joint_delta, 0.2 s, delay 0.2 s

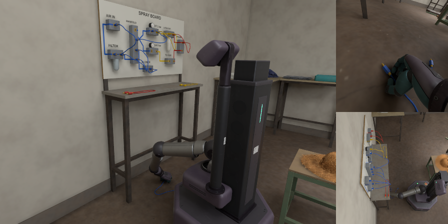R joints -19 103 -37 53 -1 44 154, 603 -143 -4, 32 -22 -92, -55 -84 0, 10, tips 18 25 106, 18 57 108, 6 43 74, -9 40 66, -21 39 60. Torso joints 107. Base. Camera -502 873 996, 71 -66 -25, -68 -74 2

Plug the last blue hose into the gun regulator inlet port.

R501504501495501500501497t499502500i500497499m500500500r500500500l500500500 B500500500
